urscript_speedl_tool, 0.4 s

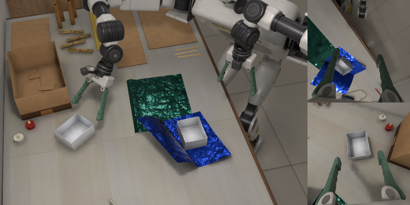R -295 1329 1151, -42 77 -49, -76 -1 65, 124. L 285 1235 1180, 0 100 0, 84 0 -55, 124. Camera 1422, -2 75 66, 100 3 0

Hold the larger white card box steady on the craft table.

speedl(in_tool([0.000, 0.002, 0.161, -0.01, 0.00, 0.03]), a=5) # right
rq_move(0) # right
speedl(in_tool([0.000, 0.000, 0.000, 0.00, 0.00, 0.00]), a=5) # left
rq_move(0) # left
